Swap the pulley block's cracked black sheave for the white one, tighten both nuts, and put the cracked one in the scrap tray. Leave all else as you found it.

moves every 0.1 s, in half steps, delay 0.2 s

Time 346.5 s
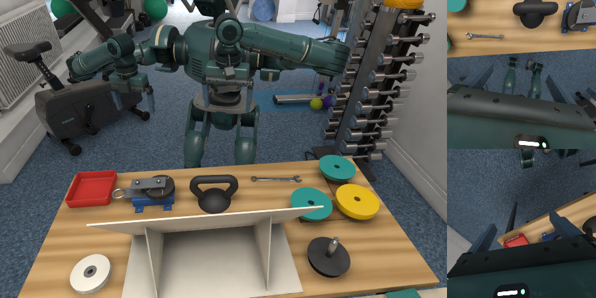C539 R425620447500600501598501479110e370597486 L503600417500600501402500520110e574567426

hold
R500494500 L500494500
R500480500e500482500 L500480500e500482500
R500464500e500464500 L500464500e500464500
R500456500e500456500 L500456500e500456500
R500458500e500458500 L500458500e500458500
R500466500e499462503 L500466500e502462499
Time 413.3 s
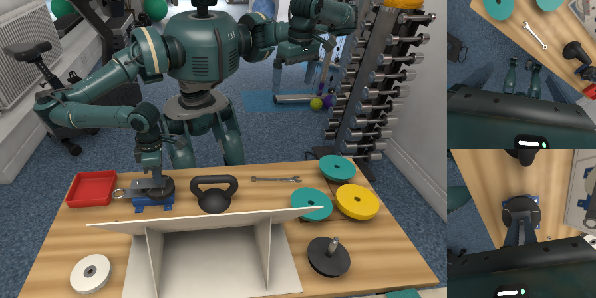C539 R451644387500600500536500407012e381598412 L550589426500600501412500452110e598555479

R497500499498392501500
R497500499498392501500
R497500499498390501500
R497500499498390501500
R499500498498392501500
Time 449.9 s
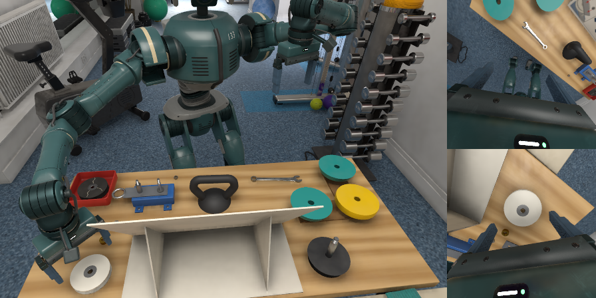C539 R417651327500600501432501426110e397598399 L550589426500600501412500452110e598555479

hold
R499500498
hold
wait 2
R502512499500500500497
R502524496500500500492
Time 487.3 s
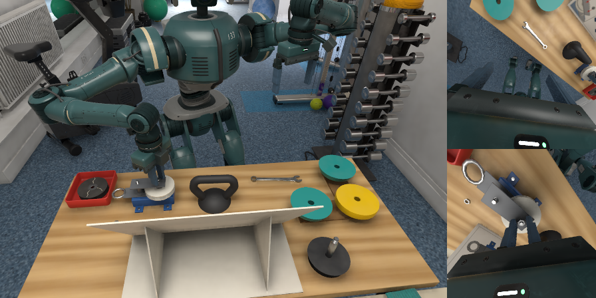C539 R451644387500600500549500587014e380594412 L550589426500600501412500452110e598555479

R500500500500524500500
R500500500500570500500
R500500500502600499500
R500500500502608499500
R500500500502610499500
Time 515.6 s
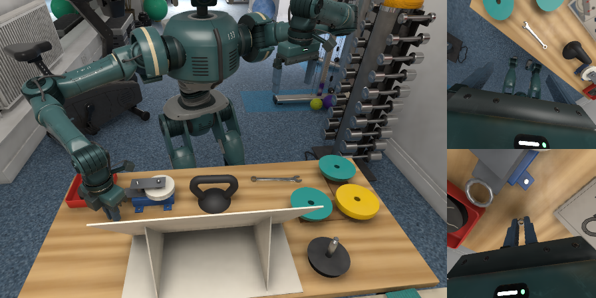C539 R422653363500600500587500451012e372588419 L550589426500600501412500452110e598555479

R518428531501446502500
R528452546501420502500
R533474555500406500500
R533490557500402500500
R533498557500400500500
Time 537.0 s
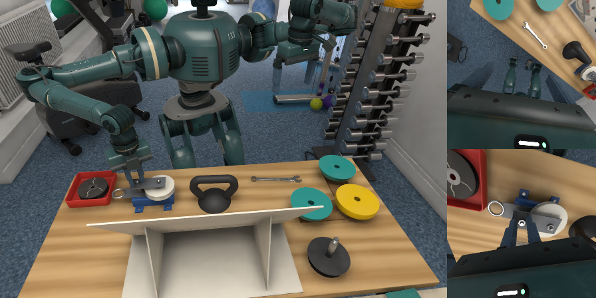C539 R435644386500600500578500563020e370583422 L550589426500600501412500452110e598555479

hold
R500500500500498500500
hold
hold
R500500500500500500480
hold
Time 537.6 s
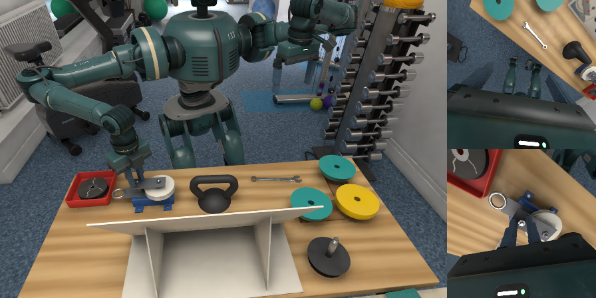C539 R435644385500600500566500575020e370584422 L550589426500600501412500452110e598555479

hold
hold
R500500500500508500500
R500500500500548500500
R500500500500588500500
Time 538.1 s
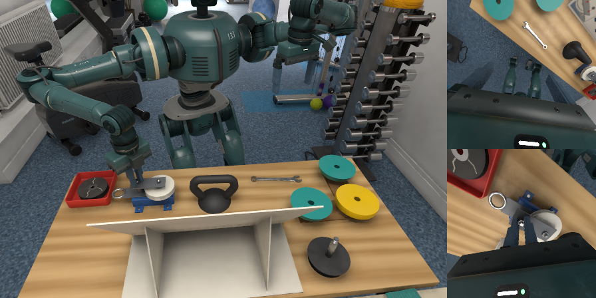C539 R435644386500600500568500573012e370584422 L550589426500600501412500452110e598555479

R500500500500606500500
R500500500500608500500
R500500500502610499500
R499500498501610497500
R497500499499610498500
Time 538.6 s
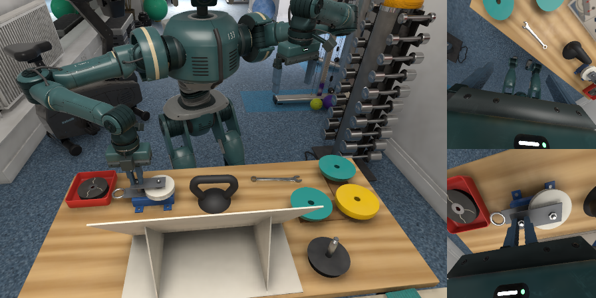C539 R435644386499600500600501498012e370584422 L550589426500600501412500452110e598555479

R497500499500608500500
R497500499502610499500
R497500499502612499500
R498500501500610500500
R498500501501608502500
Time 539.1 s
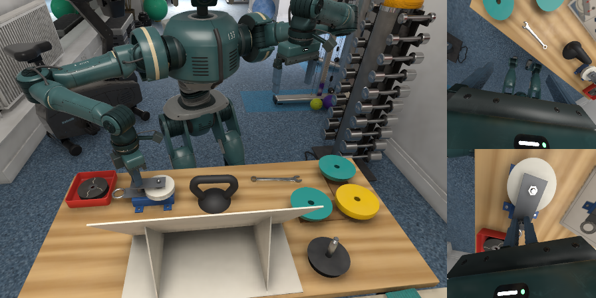C539 R435645386500600500539500408012e370584422 L550589426500600501412500452110e598555479

R498500501503610501500
R498500501502612499500
R498500501500608500500
R498500501500608500500
R498500501502610499500
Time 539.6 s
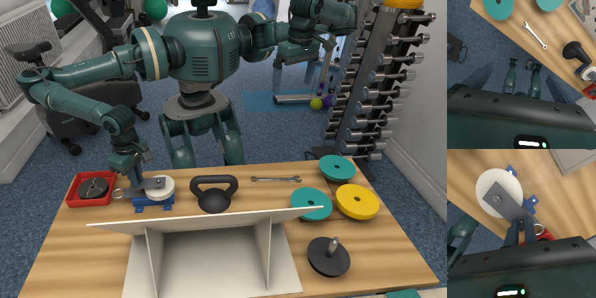C539 R435645385500600500440500420012e370584422 L550589426500600501412500452110e598555479

R498500501502610499500
R498500501502610499500
R498500501502610499500
R498500501502608499500
R498500501502608499500
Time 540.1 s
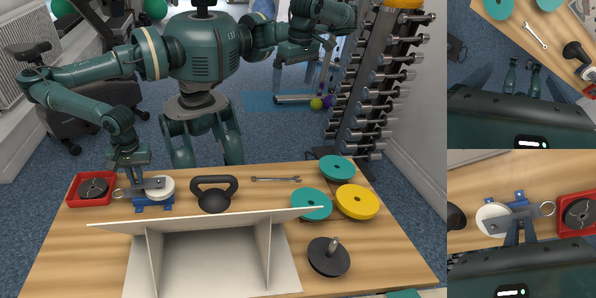C539 R435645385500600500401500512012e370584422 L550589426500600501412500452110e598555479

R498500501502610499500
R498500501503606501500
R498500501503590501500
R498500501500566500514
R498500501500536500508
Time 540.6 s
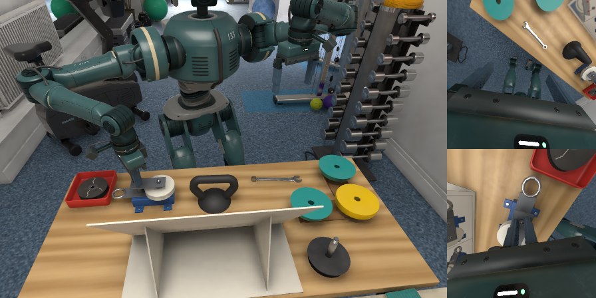C539 R435645385500600500454500589012e370584422 L550589426500600501412500452110e598555479

hold
hold
R503500501500492500500
R503500501500454500500
R500500500500412500500
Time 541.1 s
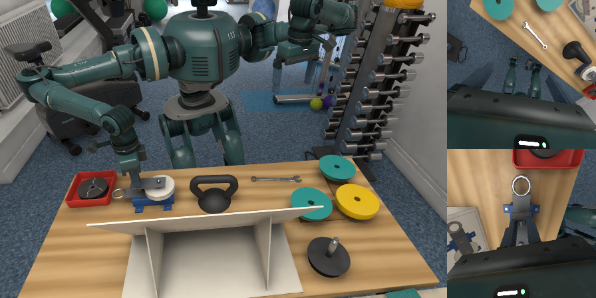C539 R435645386500600500467500594020e370584422 L550589426500600501412500452110e598555479

R499500498498394501500
R500500500498392501500
R501500502500390500500
R500500500500390500500
R500500500498390501500
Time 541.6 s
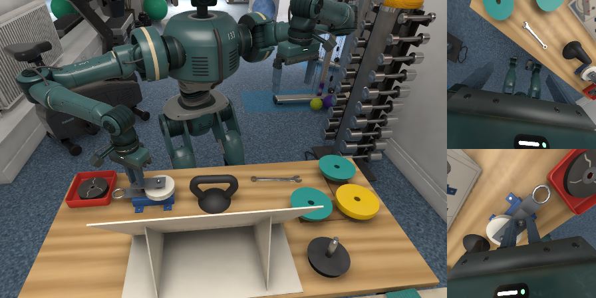C539 R435645386500600500404500528020e370584422 L550589426500600501412500452110e598555479

R500500500498392501500
R500500500498390501500
R499500498500390500500
R500500500500392500500
R500500500498390501500
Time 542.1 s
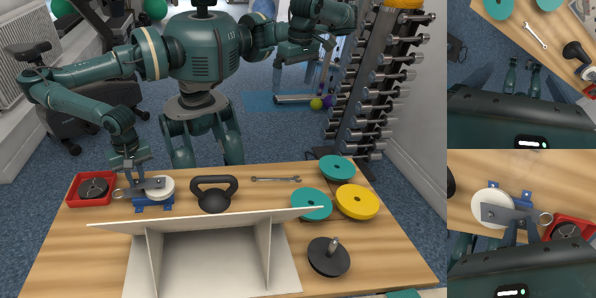C539 R435645386500600500427500431020e370584422 L550589426500600501412500452110e598555479

R500498500498390501500
R500498500500390500500
R500500500500392500500
R500500500498392501500
R500500500498390501500
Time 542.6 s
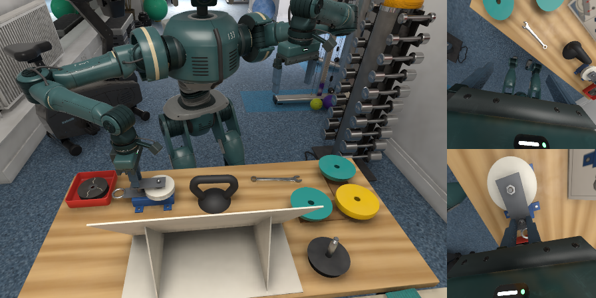C539 R435644386500600500523500403020e370584422 L550589426500600501412500452110e598555479

R500500500498390501500
R500500500500390500500
R500500500501390502500
R500500500498390501500
R500500500498392501500
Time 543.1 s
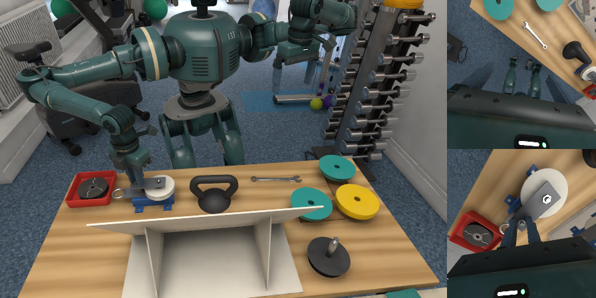C539 R435644386500600500596500471020e370584422 L550589426500600501412500452110e598555479

R500500500498390501500
R500500500500394500500
R500500500501410502500
R500500500500434500500
R500500500500464500500
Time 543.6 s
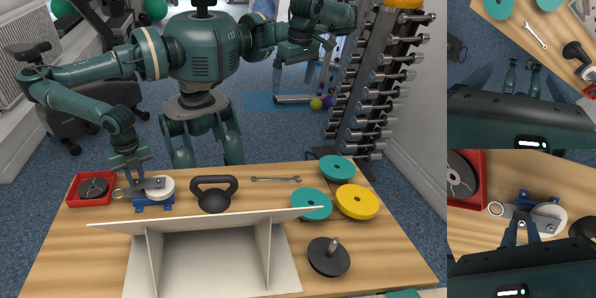C539 R435644386500600500578500563020e370584422 L550589426500600501412500452110e598555479

hold
hold
hold
R500500500500500500480
hold
hold
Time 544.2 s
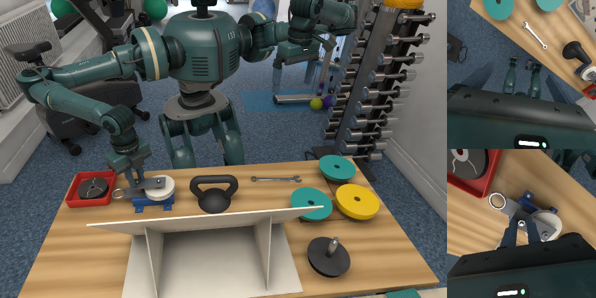C539 R435644386500600500566500575020e370584422 L550589426500600501412500452110e598555479

hold
hold
hold
R500500500500526500500
R500500500500570500500
R500500500500600500500
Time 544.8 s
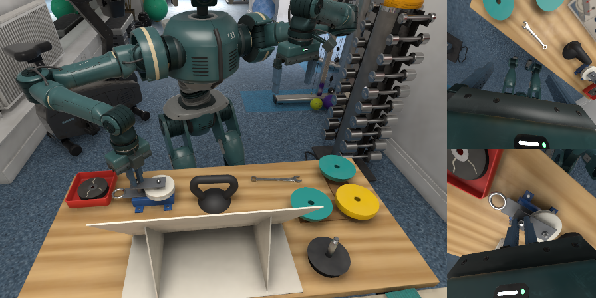C539 R435644386500600500568500573012e370584422 L550589426500600501412500452110e598555479

R500500500500608500500
R499500498500610500500
R499500498502610499500
R499500498502610499500
R497500499500610500500
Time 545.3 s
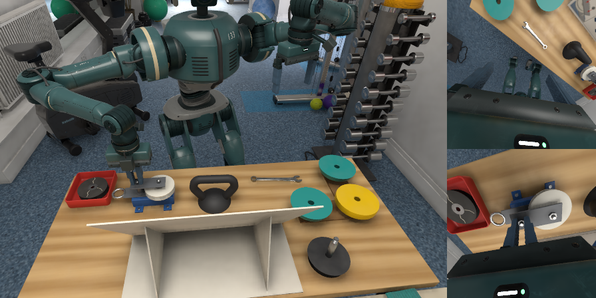C539 R435645386499600500599501487012e370584422 L550589426500600501412500452110e598555479

R497500499500610500500
R497500499500610500500
R497500499500610500500
R497500499500608500500
R497500499500610500500
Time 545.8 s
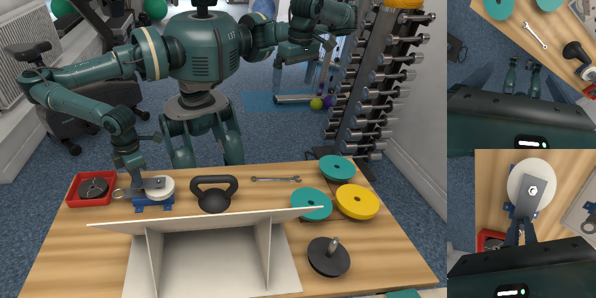C539 R436645386500600500539500408012e370584422 L550589426500600501412500452110e598555479

R497500502502610499500
R497500502502610499500
R497500502503610501500
R497500502503610501500
R497500502503610501500
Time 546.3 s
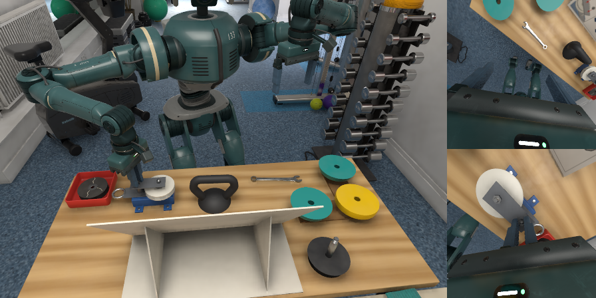C539 R435645385501600500440500420012e370584422 L550589426500600501412500452110e598555479

R498500501503608501500
R499500503503610501500
R499500503502610499500
R499500503502608499500
R499500503502610499500
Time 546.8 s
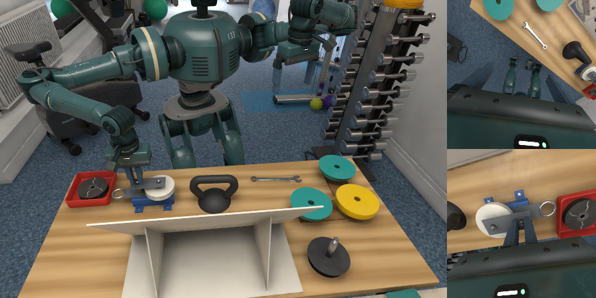C539 R435645385500600500401500511012e370584422 L550589426500600501412500452110e598555479

R498500501502612499500
R498500501500602500500
R498500501501582502500
R498500501503552501500
R498500501502524499500
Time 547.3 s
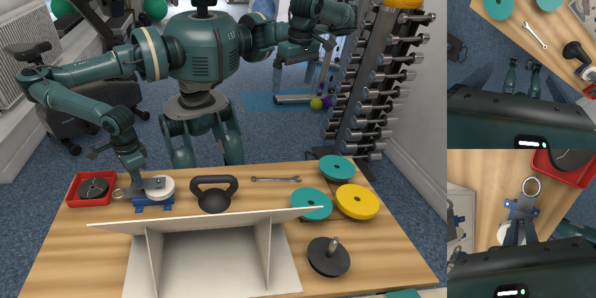C539 R435645386500600499453501588014e370584422 L550589426500600501412500452110e598555479

hold
hold
R500500500500498500515 L506506506
R500498500500498500512 L513514515e513498523
R500488500 L524526530e522496543
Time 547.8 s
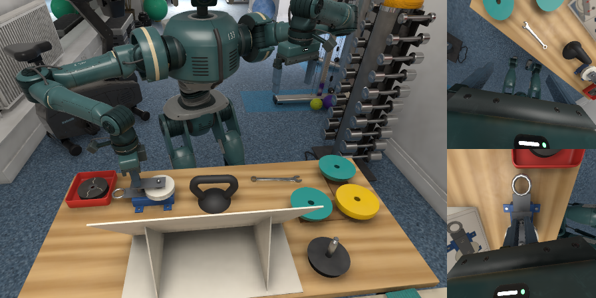C539 R435645385501600500470500595013e370583422 L550589426500600501412500452110e599556479

R501474502 L534538543e531508554
R503454501 L543546551
R510442501501492502500 L549552557
R542454509501470502500 L551554561
R576472517500446500500e563606441 L551556561500500500500
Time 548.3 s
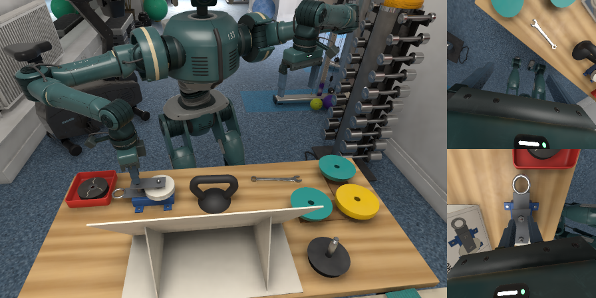C539 R435637386500600500468500595025e370584422 L559599437500600501412500452110e607560494

R595488517500432500500e581578429 L550556559
R602496518498426501504e587542427 L551556561
R602498518498428501500e586518433 L551554561
R600498519500428500500e587502439 L550552559
R601500521500428500500e587486443 L545550555
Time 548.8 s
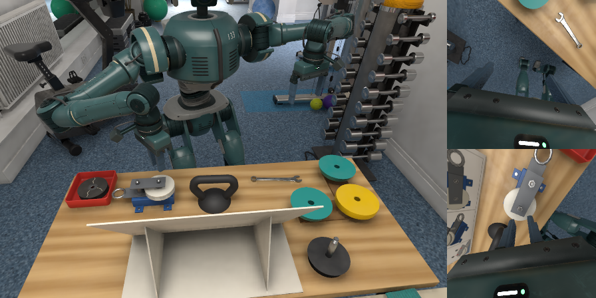C539 R455632389500600500427500569026e386601407 L571613452500600500412500452110e613569513

R601500521499428498500e584474450 L538544547
R599500517499428498500e585464456 L528530533499500498500
R598500518500428500500e587460462 L516516521
R600500519500428500503e588456468 L508508509
R600500519502430499500e594472479
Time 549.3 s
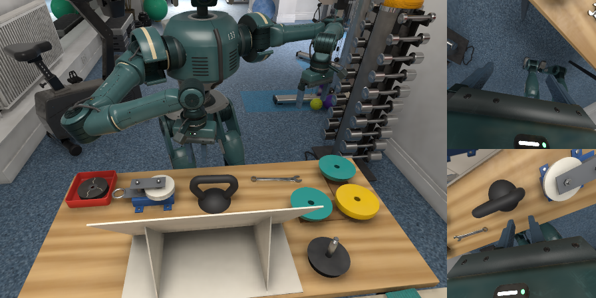C539 R485632395499600500400499499029e416594390 L583625466500600500412500452110e612577535

R599500517499428498497e597490489
R599500517499428498497e599494497
R600500519499428498500
R601500521501428497500
R600500519500428500500
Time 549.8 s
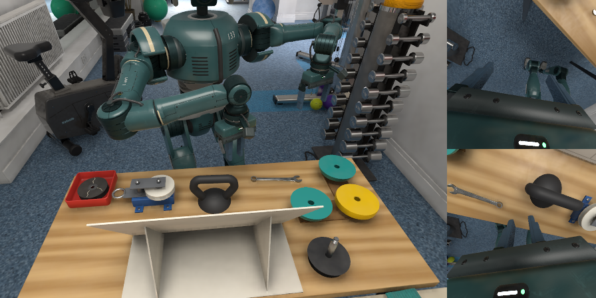C539 R513632400499600500424499435029e443589387 L583626467500600500412500452110e612577536

R600500519500428500500
R600502519499428498504
R594510516499432498500
R566544511501454497497
R533578506501476497500
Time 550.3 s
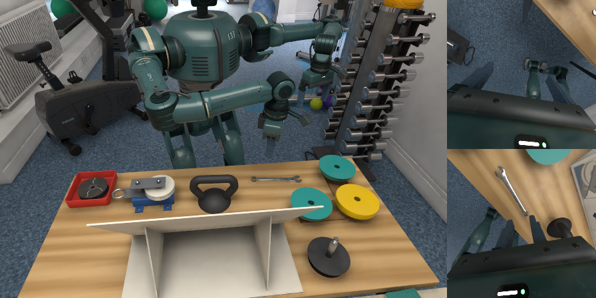C539 R541632405499600500482500402033e470586395 L583626467500600500412500452110e612577536

R512590500
R502582499
R500560500500500500500
R500536500
R500518500
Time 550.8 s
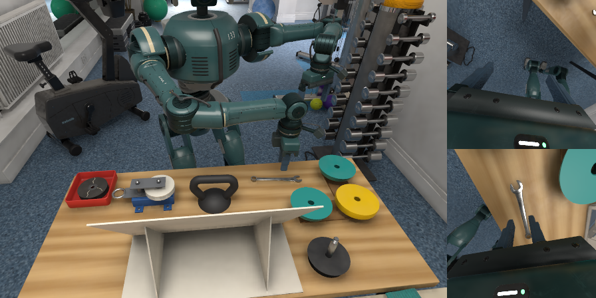C539 R547652406499600500499500400030e473595398 L583626467500600500412500452110e612577536

hold
hold
hold
hold
R490508499500502500497
R478518498500502500492
